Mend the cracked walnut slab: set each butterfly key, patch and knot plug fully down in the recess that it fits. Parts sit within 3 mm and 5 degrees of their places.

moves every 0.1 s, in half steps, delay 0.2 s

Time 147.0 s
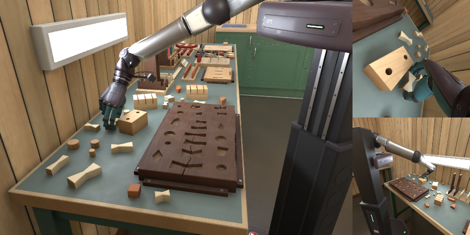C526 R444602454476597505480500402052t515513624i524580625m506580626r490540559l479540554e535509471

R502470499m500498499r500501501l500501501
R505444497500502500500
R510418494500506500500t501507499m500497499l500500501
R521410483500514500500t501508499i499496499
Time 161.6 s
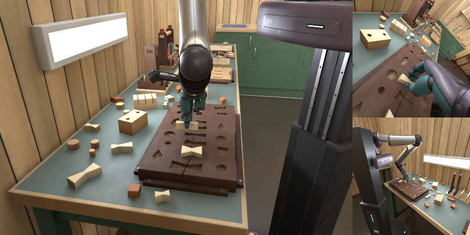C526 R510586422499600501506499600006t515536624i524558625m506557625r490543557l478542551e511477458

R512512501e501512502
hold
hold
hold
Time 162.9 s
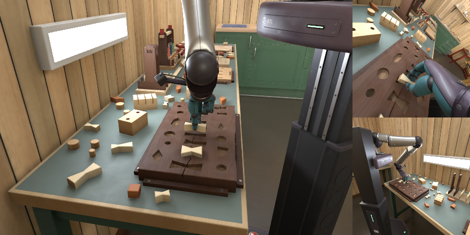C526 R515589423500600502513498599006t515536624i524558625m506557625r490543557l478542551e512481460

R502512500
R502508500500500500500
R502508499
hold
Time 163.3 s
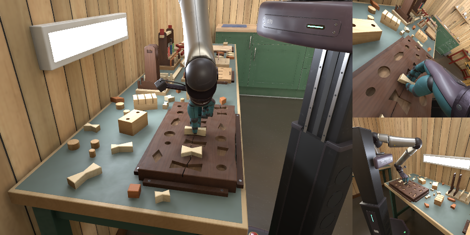C526 R515592423501600503512497599006t515536624i524558625m506557625r490543557l478542551e511483458

hold
R502500500
hold
hold
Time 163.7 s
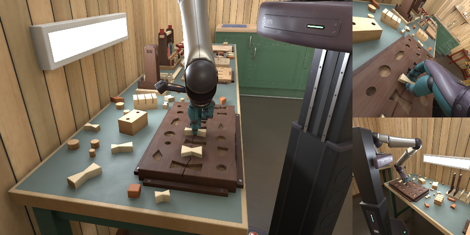C526 R515594423501600503512497599006t515536624i524558625m506557625r490543557l478542551e511484458

R502500500
R502502500
R502504500
Rt500509498i499496499m500495498
Rt500503499i500499499m500498499
Rt500499500i500501500m500501500
Rt500497500i500503500m500503500
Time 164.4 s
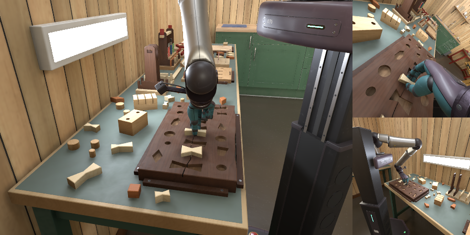C526 R515594423501600503512497599006t515536624i524558625m506557625r490543557l478542551e511485458

Rt500495500i500505500m500505500
hold
hold
Rt500498500
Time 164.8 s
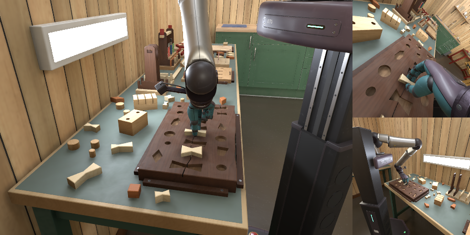C526 R515594423501600503512497599012t515533624i524561625m506560625r490543557l478542551e511485458

Rt500497500i500502500m500504500r500499502l500499501
R500498498t500497500l501498503
R500496498r500498506l501497504
R501482502500502500500r500500504l501499505
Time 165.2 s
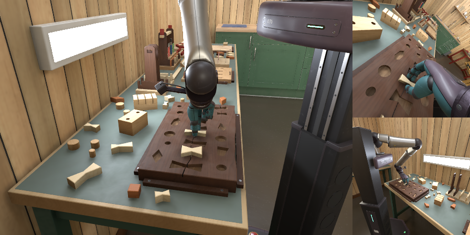C526 R515594423501600503512497599020t515529624i524564625m506564626r490542558l478541552e511485458

R499470512500506500500t500494500i500507500m500506499r500500503
R493466542500514500500t500493500i500508500m500507499r500500502l500500503e533464540
R485472573500524500500m500506500r500500502
R477482606500532502500r500500502l500500502
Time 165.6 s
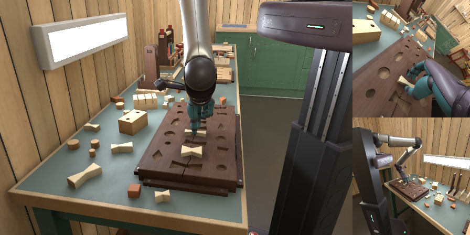C526 R515591424501600503514497599029t515525624i524569625m506569625r490541563l479539557e512483459

R471490627498536501500r500500502
R470494639498538501500e577452561
R469496643498540501500r500499501e577464555
R469496643500540500500e570476547
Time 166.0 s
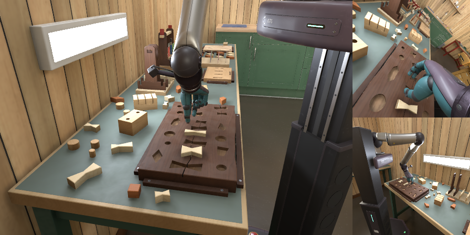C526 R511589441501600502531498595037t515521624i524573625m506573625r490541565l478539559e521475468

R470498641500538500500e562484539
R470498641500536500500e550492529
R470500641500536502500e540502523
R468500640500536502500e534508519
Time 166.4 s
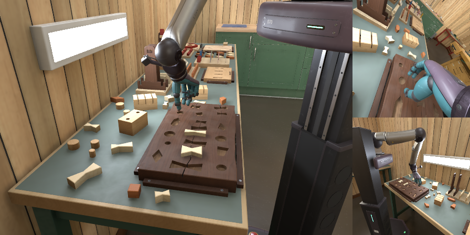C526 R505588464501600501551499586037t515521624i524573625m506573625r490540566l478539560e532470476

R468500640500536502500e525520515
R468500640500536502500e520528511
R470500641501536502500
R471504637501536502500
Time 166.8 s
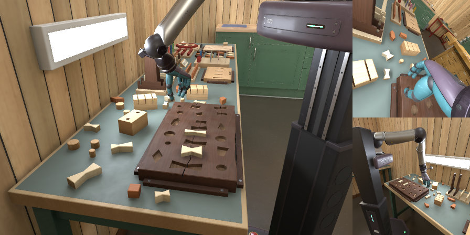C526 R500589487501600500567500574037t515521624i524573625m506573625r490540566l478539560e539471480

R473506627501532502500
R477512604500526500500
R485516575500520500500
R491518543
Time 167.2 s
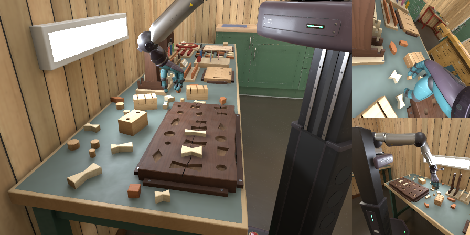C526 R495589510500600500581500559037t515521624i524573625m506573625r490540566l478539560e539478480

R497516520
hold
hold
hold
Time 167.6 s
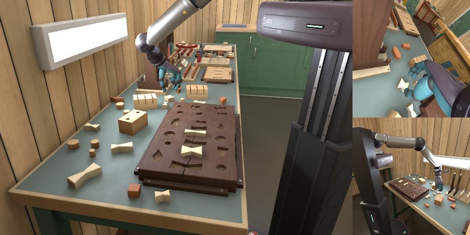C526 R493593517500600499584500553037t515521624i524573625m506573625r490540566l478539560e536485478

hold
hold
hold
R501498496
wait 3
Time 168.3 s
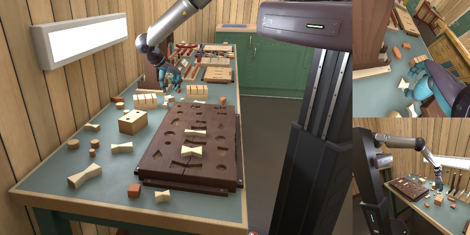C526 R493593517500600500584500554037t515521624i524573625m506573625r490540566l478539560e536486478

hold
R502512499
R503528497t500499500
R503540497t501504500i500498500m500498500
R501542496502500500500t500504500i500496500m500495500
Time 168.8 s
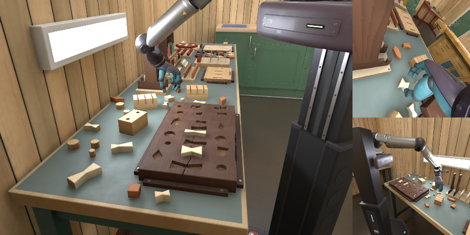C526 R493594517500600500584500554037t515521624i524573625m506573625r490540566l478539560e536486478

R502534499i500496500
R503526497t500501500i500499500m500499500
R502514499t501506499i499497499m500497499r500500499l500500499
Rt500501500i500499500m500499500r499500500l501500500
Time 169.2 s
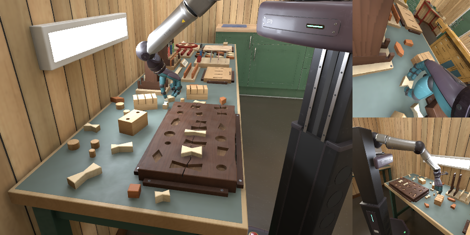C526 R493600517500600500584500554030t515524624i524569625m506569625r490540566l478539560e534491476

Rt500506499i500496500m500496499r500500499l501500499
Rt500499500i500501500m501500500r500500501l501500500
Rt500505499i500498499m500497499r500500499l500500499
Rt500501501i500497500m500497500r500500501l500500501
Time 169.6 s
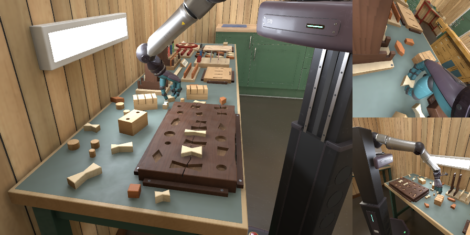C526 R493602517500600500584500554023t515529623i524567625m506566625r490540565l479539559e534493475

Ri500498501m500497501
Rt500498501i500503501m500501501
Rt500505498i500501499m500499499r500500499l500500499
Rt501510497i499497499m499496498r500500497l500500497
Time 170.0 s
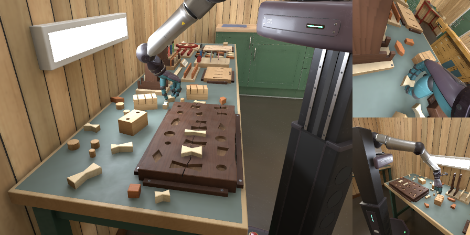C526 R493602517500600500584500554021t515529624i524566625m507564625r490540566l479539560e534493476

Rt501513497i499492499m500493498l501500497
Rt501511498r500500497l501501497
Ri500493498m500493498r500500497
Rt501512497i500493498r500500497l500500498
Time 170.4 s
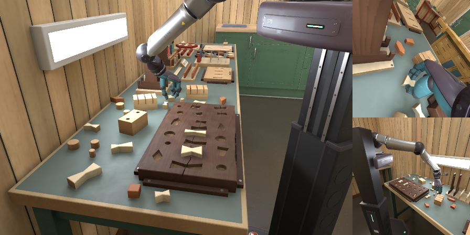C526 R493602517500600500584500554018t515532623i523566625m506564625r490540563l479539557e534493476

Rr500500497l500500498
Ri499495499l500500498
Rr500501497l500501498
hold
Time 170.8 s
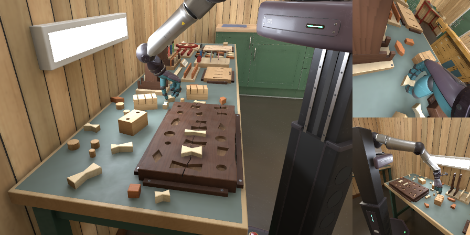C526 R493602517500600500584500554018t515531624i524565625m507563625r490540560l479540554e534493476

R500490498t501511497l500501498
R503472497t500510497r500501499
R507450487500494500500m499495498l500501499
R517428473500484500500t500509497r499501499
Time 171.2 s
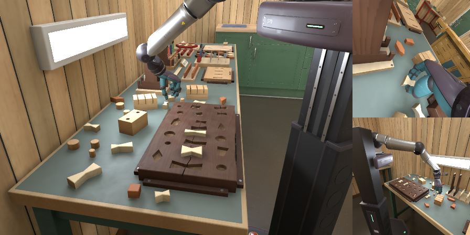C526 R493601517500600500584500554018t515531624i523565625m507563625r490541557l478541552e534493476

R532424455500474500500r499501499
R548436434500464500500
R561456417500458500500t501512497m500494498r500501499e558412525
R566472405498454500500
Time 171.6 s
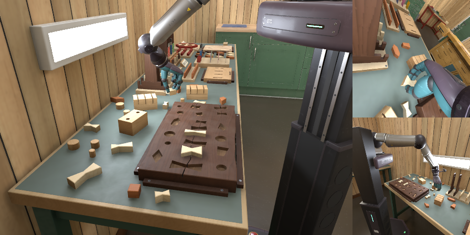C526 R496591512500600501579500561018t515531624i523565625m506563625r490542556l478542551e538481479

R567482400498452500500
R570490398498450500500
R570496398500452500500t501511497e520456501
R567500402500454500500e518470503
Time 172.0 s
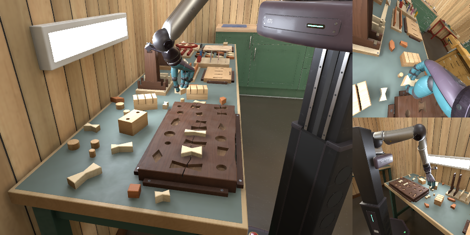C526 R506586498500600500561500580018t515531624i523565625m507563625r490543556l478542551e546468483

R559504414498462500500t501510497m499495498
R547506431498470500500
R530512454498480500500
R517514475
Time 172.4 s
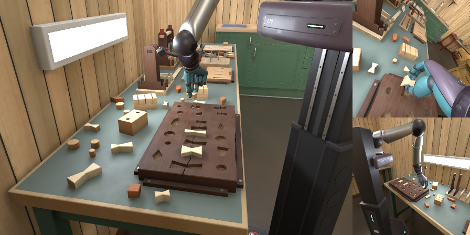C526 R516586483500600500539500592018t515531624i523565625m506563625r490543556l478542551e549462483

R507512489
hold
hold
R500500498
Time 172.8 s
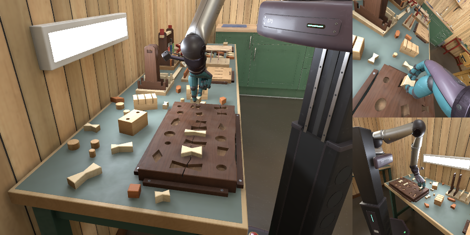C526 R519588478500600500533501594018t515531624i523565625m506563625r490543556l478542551e548463483

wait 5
R500506498
R500514498
R500520498
R500520498
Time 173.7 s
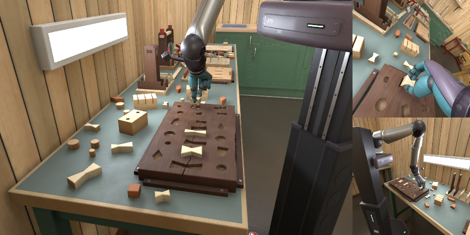C526 R519589478500600499533501594018t515531624i523565625m506563625r490543556l478542551e548463483

R500516500
R500512500
R500508498
R500506498
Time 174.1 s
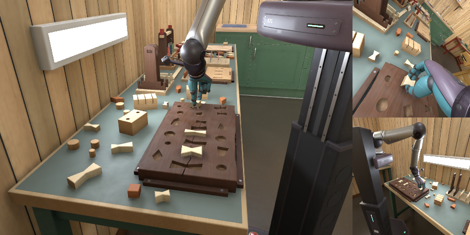C526 R519592478500600499533501594018t515531624i523565625m506563625r490543556l478542551e547466483

R500504498
hold
R502502499
hold
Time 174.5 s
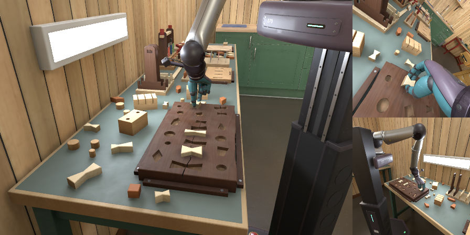C526 R519593478500600499533501594018t515531624i523565625m506563625r490543556l478542551e547467483

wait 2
R500500498
R500502498
R500504498
Rt501508498i500496499m500496499
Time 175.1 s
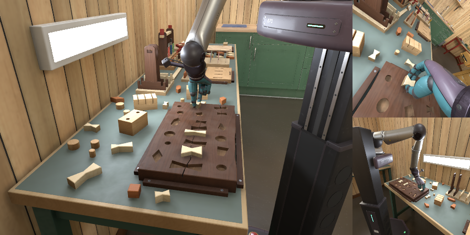C526 R519594478500600499533501594018t515531624i523565625m506563625r490543556l478542551e547467483

Rt500503500i500499500m500499500
Rt500499500i500501500m500501500
Rt500497500i500503500m500503500
Rt500495500i500505500m500505500
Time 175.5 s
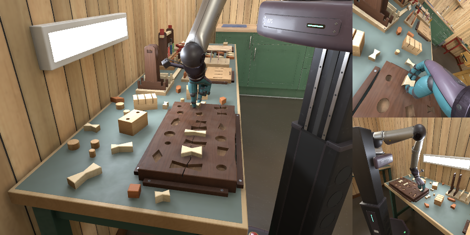C526 R519594478500600499533501594019t515530624i523565626m506564625r490543556l478542551e546468483

Rt500494500i500505500m500506500r500500503l501498502
Rt500496500i500502500m500504500r500499504l500499503
Rr500498507l501498506
Rt500498500i500501500m500502500r500499504
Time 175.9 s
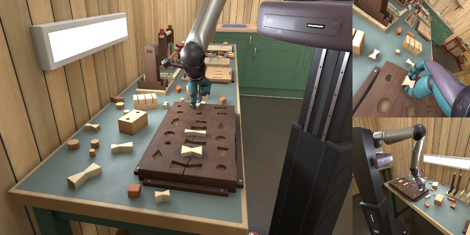C526 R519594478500600499533501594030t515524624i523570625m506569625r490542558l478541552e546468483

Rr500501503l500500503
R500496498500498500500m500501500r500500502l500500502
R494484499r500500502e506488501
R482470499500494500500t501498500i500502500m500502500e499478496
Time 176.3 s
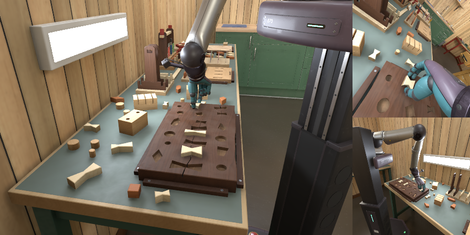C526 R519594478500600499533501594034t514522624i523571625m506572625r490542563l478540557e546468483

R451462498500488500500r500499501l501500501e486474490
R418464497500480500500r500499501e469476484
R389470496500474500500t500499500e454484478
R373478496500472500500r500500501e445494473
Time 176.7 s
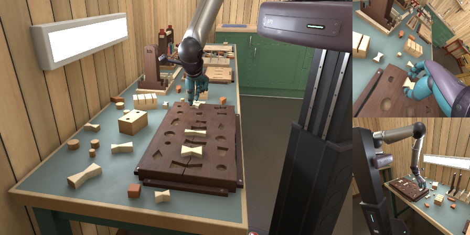C526 R515590479500600499529501596038t515521624i523573626m506573625r490541565l479539559e546465482

R367484495502472500500e440502470
R365488494502474500500e438506468
R365492494502474500500e442512469
R365494494500474502500e443516467
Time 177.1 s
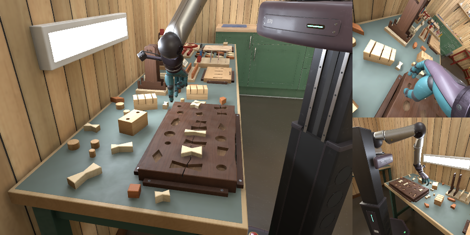C526 R494586478500600500514500599038t515520624i523573626m506574625r490540566l479539559e538463478

R367496497500474502500e446524468
R367498497500474502500e445532465
R373506496502474500500e447536464
R386514495502476500500e449546464
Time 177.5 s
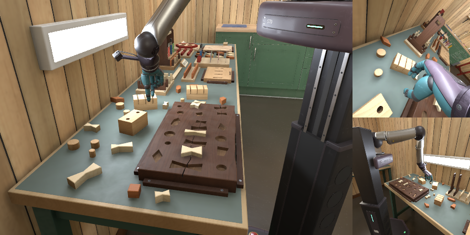C526 R472586478500600500499500600038t515520624i523573626m506574625r490540566l479539559e528466473

R414526496501482502500e457548468
R445532498
R473530499500494502500
R492522500
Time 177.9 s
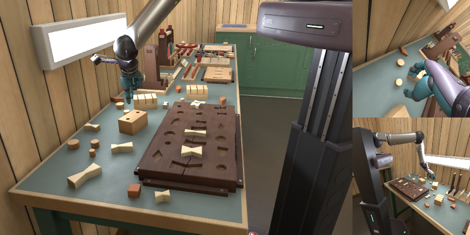C526 R453589477501600500487500599038t515520624i523573626m506574625r490540566l479539559e520473467

hold
hold
hold
hold
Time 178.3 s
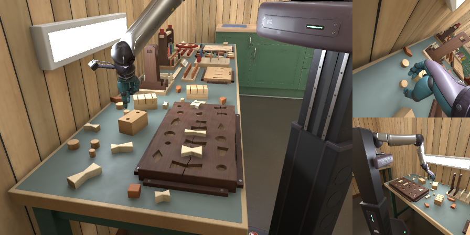C526 R451593477500600500485500599038t515520624i523573626m506574625r490540566l479539559e518477465

R502514499
R500528498t500501500i500499500m500499500
R500542498t500505499i500497499m500497499r500500499
R500544498t500504500i500496500m500495500r500499500
R502536500t500503500i500498500m500498500r500500499
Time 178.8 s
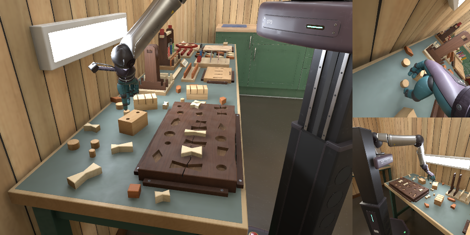C526 R451595477500600500485500599037t515521624i523573625m506573625r490540566l479539559e517479465

R502528499i500498500m500498500r500500501
Rt500503500m500498500r500501500
Rt500499500i501500500m501500500r500500501
Rt500504500i500498500m500498500r500500499
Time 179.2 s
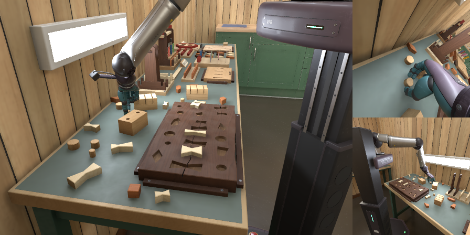C526 R451602477500600500485500599030t515524624i523569625m506570625r490540566l479539559e516484463

Ri500496500m500495500r500499500
hold
Rt499500500i500498500m500499500
Rt500504499m500499499r500501499
